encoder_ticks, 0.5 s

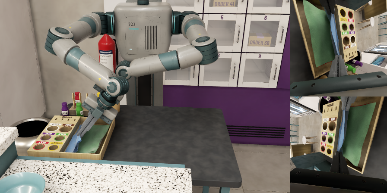R joints 93 17 -113 77 82 -102 -116, 676 -237 96, -4 -60 -80, 6 80 -60, 2. L joints 87 7 -104 100 -96 39 90, 504 -225 96, -4 -60 -80, -6 -80 60, 2. Torso joints 719. Base. Camera 1724 40 731, -91 -2 -41, -2 100 -1
3106,2238,758,2927,2977,888,733,2,3042,2126,867,3184,961,2497,3068,2,719,0,0,2048

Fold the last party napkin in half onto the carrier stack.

3078,2161,736,2857,2972,874,742,0,3002,2195,859,3220,932,2447,3033,0,715,0,0,2048
